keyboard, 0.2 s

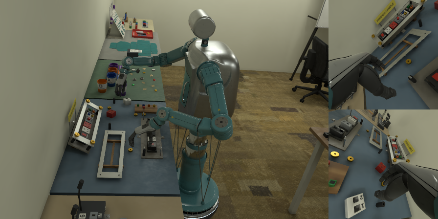R -213 922 1823, 1 100 -1, -39 0 -92, 29, tips 15 25 125, 21 68 125, 4 68 125. L -35 900 1227, 0 100 0, 100 0 5, 73, tips 15 -3 124, 21 -91 126, 4 -91 125. Base. Camera 1023, 4 49 87, 100 -9 0

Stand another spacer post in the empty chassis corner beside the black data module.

R> a32 f12 w21 e10 x1
